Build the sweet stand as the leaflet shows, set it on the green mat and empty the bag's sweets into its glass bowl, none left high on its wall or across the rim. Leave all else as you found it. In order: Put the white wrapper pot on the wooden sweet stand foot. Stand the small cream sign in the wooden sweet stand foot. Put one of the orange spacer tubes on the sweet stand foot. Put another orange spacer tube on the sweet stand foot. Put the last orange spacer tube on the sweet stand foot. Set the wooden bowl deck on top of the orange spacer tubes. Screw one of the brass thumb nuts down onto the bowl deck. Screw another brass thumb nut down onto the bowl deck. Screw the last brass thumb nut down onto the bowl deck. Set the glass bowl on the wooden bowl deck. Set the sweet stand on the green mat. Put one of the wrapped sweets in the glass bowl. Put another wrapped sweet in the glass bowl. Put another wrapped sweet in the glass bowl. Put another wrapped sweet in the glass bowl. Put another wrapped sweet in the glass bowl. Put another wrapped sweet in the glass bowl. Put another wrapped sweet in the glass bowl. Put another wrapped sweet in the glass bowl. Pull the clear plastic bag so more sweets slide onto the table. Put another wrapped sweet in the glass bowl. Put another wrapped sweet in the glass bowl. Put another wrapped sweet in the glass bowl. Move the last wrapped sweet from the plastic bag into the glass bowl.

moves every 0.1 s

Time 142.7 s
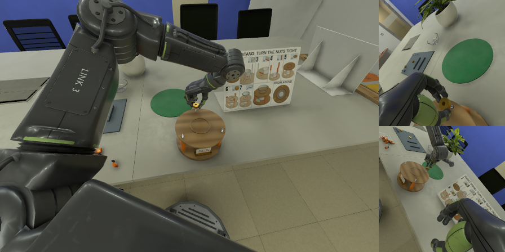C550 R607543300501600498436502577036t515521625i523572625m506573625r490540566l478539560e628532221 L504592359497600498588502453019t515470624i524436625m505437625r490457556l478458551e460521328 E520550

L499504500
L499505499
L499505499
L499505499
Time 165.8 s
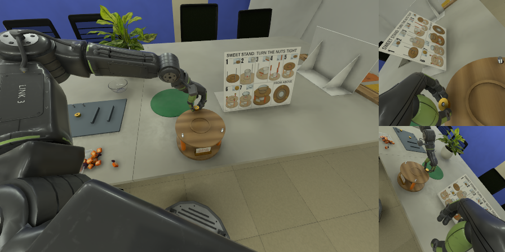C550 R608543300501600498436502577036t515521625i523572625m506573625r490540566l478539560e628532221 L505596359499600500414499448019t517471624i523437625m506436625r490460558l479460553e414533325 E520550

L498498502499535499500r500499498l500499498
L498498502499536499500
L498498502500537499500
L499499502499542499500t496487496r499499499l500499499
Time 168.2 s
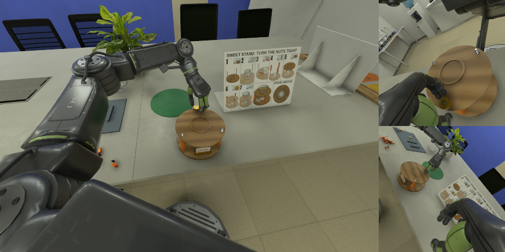C550 R608543300501600498436502577036t515521625i523572625m506573625r490540566l478539560e628532220 L505597360499600500426499567037t515479624i524427625m506427626r490459560l478460555e435549334 E520550

L499498499500448500500r500502504e452491487
L499498499500450500500l501500504
L499498499500451499500l500500502
L499498499500455499500r500500502e475478486
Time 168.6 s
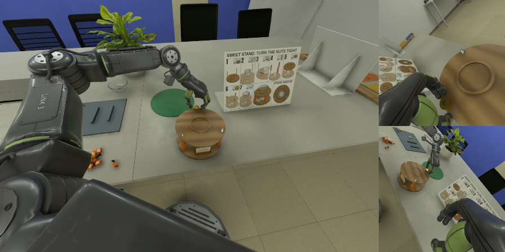C550 R608543300501600498436502577036t515521625i523572625m506573625r490540566l478539560e628532221 L505596360499600500400499501037t515479624i524427625m506427626r490461564l479461559e418544329 E520550

L499499499500461500500
L499499499500464500500e495472491
L499499499500464500500r500499501
L500498498500465500500e504484497
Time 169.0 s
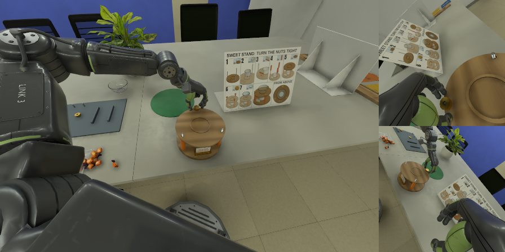C550 R608543300501600498436502577036t515521625i523572625m506573625r490540566l478539560e628532221 L505596360500600500414500449037t515479624i524427625m506427626r490460565l478461559e414532325 E520550

L500499498500465500500e504500502
L500500499500461500500e510503506
L500499500500457500500
L500498500501453501500
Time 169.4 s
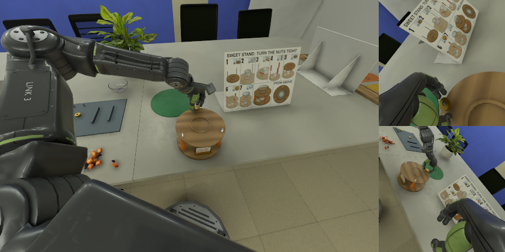C550 R608543300501600498436502577036t515521625i523572625m506573625r490540566l478539560e628532221 L505597360500600499457499410037t515479624i524427625m506427626r490460566l478461559e419532327 E520550

L500499500501451501500
L500500499500449501500e547489509
L500500499500449501500
L499499499500449501500
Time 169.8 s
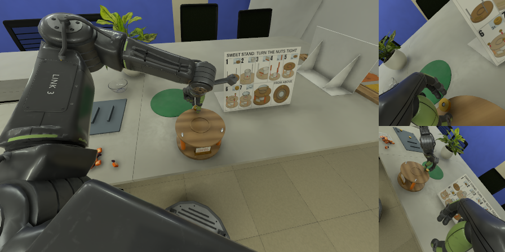C550 R608543300501600498436502577036t515521625i523572625m506573625r490540566l478539560e628532221 L505596360501600500529500404037t515479624i524427625m506427626r490460566l478461559e437528330 E520550

L499500499499449501500e547501504
L499500499499449501500
L499500499499449502500e543502499
L499499499500466501500e530495496
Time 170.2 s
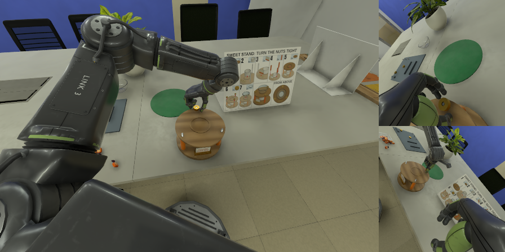C550 R607543300501600498436502577036t515521625i523572625m506573625r490540566l478539560e628532221 L505597360500600500586500448037t515479624i524427625m506427626r490460566l478461559e455529331 E520550

L500498499500486500500
L499499499500497500500
hold
hold
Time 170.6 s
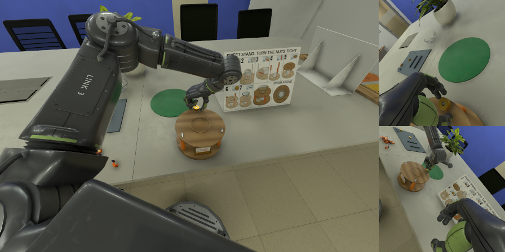C550 R607543300501600498436502577036t515521625i523572625m506573625r490540566l478539560e628532221 L505596360500600500589500454037t515479624i524427625m506427626r490460566l478461559e458528331 E520550

hold
hold
hold
hold
L499499500500501500500t500496500i500504500m501505499
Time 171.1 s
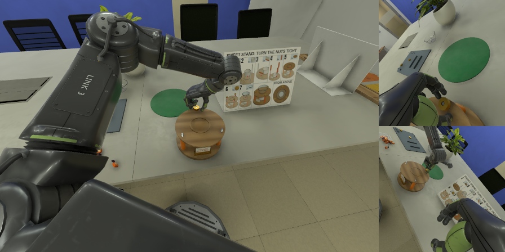C550 R607543300501600498436502577036t515521625i523572625m506573625r490540566l478539560e628532221 L505597360500600500588500453037t515479624i524427625m506427626r490460566l478461559e458528331 E520550

L499499500500502500500
Li500504500m500505500
L499499499500502499500t500497500i500504500m500504500
L498499499500502499500t500497500i500504500m500504500
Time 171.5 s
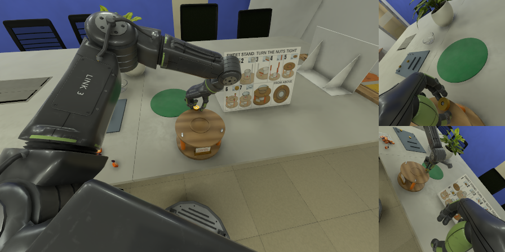C550 R607543300501600498436502577036t515521625i523572625m506573625r490540566l478539560e628532221 L505597360500600500587500450027t515475624i524433625m506433625r490460566l478461559e458528331 E520550

L498499500500505500500t500497500i500504500m500505500
L499499500500522500500t500497500i500504500m500499500
L499499499500540499500t500497500i500504500
L498499498500549499500t500496500i500505500m500498500e463492498
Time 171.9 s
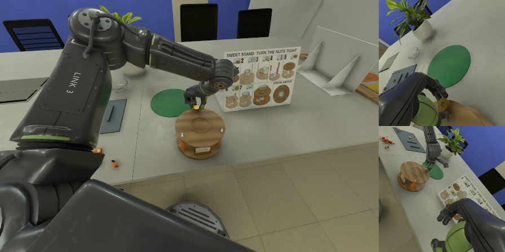C550 R607543300501600498436502577036t515521625i523572625m506573625r490540566l478539560e627532221 L505597360500600500560500420023t516472624i524436626m506433625r490460566l478461559e451526331 E520550

L498499498500551499500t500498500i499501500m500503500
L498499498500550499500t499493498i499503499m500506499r500500498l501500499
L498499499500550499500t500488496i499506497m500508497r500500497l501500497e453504494
L498499499500551499500t500487496i499508497
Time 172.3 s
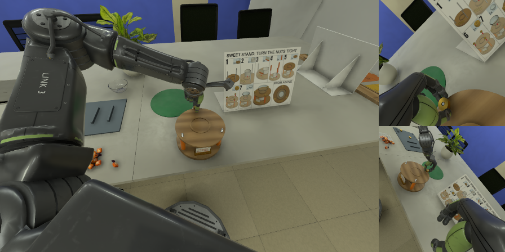C550 R608543300501600498436502577036t515521625i523572625m506573625r490540566l478539560e628532220 L505597359499600499489499401020t516471624i524437625m506435625r490460564l479460557e433526329 E520550

L498498499500550499500t500487497i499509498m500507498r500500497
L498498499500546499500t499487497r500500497l500500498e464511491
L498498499500543499500l500500498
L498498500500540499500m499508497r500500497l500500498
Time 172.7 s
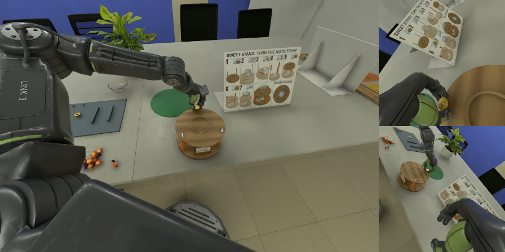C550 R608543300501600498436502577036t515521625i523572625m506573625r490540566l478539560e628532220 L505597359499600500435499424019t516470624i524437626m507435626r490460561l479460555e417530325 E520550

L498498500500537498500r500500497l500499498
L498498500499535498500
L499498501499535499500r500499498l500499498
L499499501499536499500
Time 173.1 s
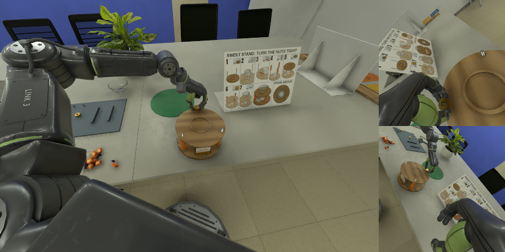C550 R608543300501600498436502577036t515521625i523572625m506573625r490540566l478539560e628532220 L505597359499600500403499475019t516470624i524437626m506436625r491460558l479459552e414537326 E520550

L499499501499538499500
L499499501499542499500t500487496i498508497r499499499l500499499
L499499501500547499500
L500499501499550499500e539513515
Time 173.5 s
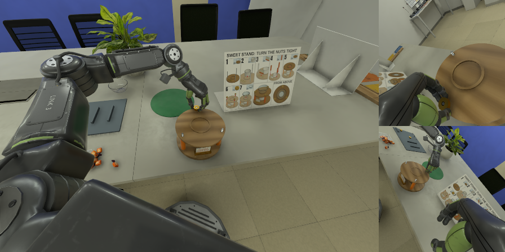C550 R608543300501600498436502577036t515521625i523572625m506573625r490540566l478539560e628532221 L505597360500600501408499538019t516470624i524436626m506436625r490459557l478458551e421547330 E520550

L500499501499551499500m500507498r500499499
L501499501499551499500
L501499501499552500500e557501507
L501499500500552500500
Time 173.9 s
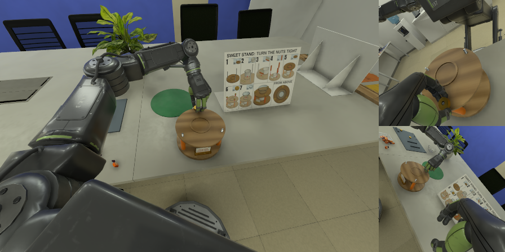C550 R608543300501600498436502577036t515521625i523572625m506573625r490540566l478539560e628532221 L505597360500600500460500592019t517470624i524436626m506436626r490458556l478458551e441549335 E520550

L501499500500549500500t498488496i499510497r500499500
L501499500499532500500
hold
hold
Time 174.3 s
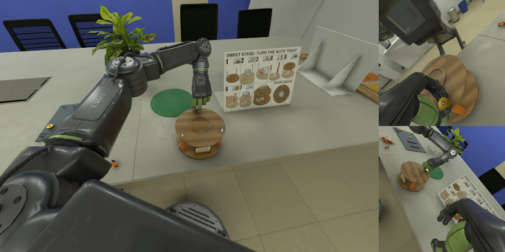C550 R608543300501600498436502577036t515521625i523572625m506573625r490540566l478539560e628532221 L505597360500600500496500600019t516470624i524436626m506436626r490457556l478458551e455549335 E520550

hold
Lt498491498i498507498m500506498
L500499499500499500500t499496499i499503499m500502499
L500499500500498500500t500501500i500499500m500499500
L500499500500494500500t500503500i501497500m500497500
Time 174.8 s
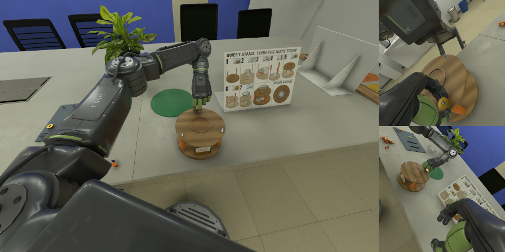C550 R608543300501600498436502577036t515521625i523572625m506573625r490540566l478539560e628532221 L505597360500600500495500600021t516471624i524435626m506434626r490457556l478458551e455549335 E520550

L500499499500477500500t500505500i500495500m500495500e481498502
L499499499500459501500t500509500i500491499m500492499r500501504l500500502
L498498500499451501500t500506500i499492499m500494499l501502505
L498498499499448500500t499504500i499496500r500503504l500501503e447497494
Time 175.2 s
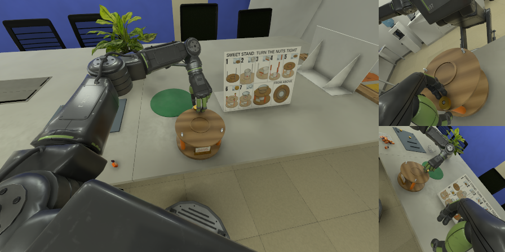C550 R607543300501600498436502577036t515521625i523572625m506573625r490540566l478539560e628532220 L505597360499600501448499586036t516478624i524427625m506427625r490458559l478459553e441549335 E520550

L499498499500448500500i499500500r500501505l501502505
L499498499500448500500r500501505l500501504
L499499499500450499500i500501500e458490486
L499498499500451499500
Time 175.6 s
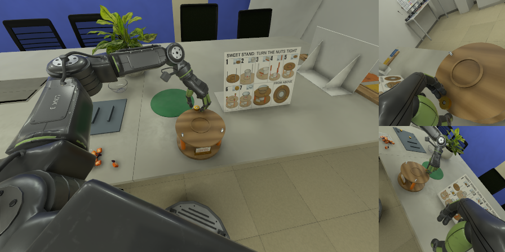C550 R608543300501600498436502577036t515521625i523572625m506573625r490540566l478539560e628532220 L505597360499600501404499527038t515479624i523427625m506427625r490460565l478461558e421546330 E520550

L499498498500455499500r500500501l501500501e478475487
L499499498500460499500r500500501
L500498499500463500500
L500499499500465500500
